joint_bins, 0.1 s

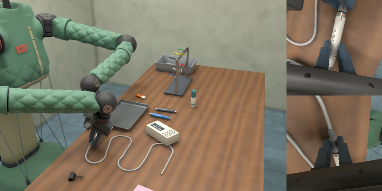R joints 89 46 -100 90 -80 95 -57, 788 -307 829, -34 -6 -94, -92 -17 34, 14. L joints 81 13 -93 98 58 -68 7, 769 -226 831, 37 -29 -88, -93 -17 -34, 17. Torso joints 594. Camera 1409 -1086 1530, -39 80 -45, 90 44 -1

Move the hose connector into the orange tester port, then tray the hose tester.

128 129 128 128 128 128 127 1 128 128 128 128 128 128 128 0 128
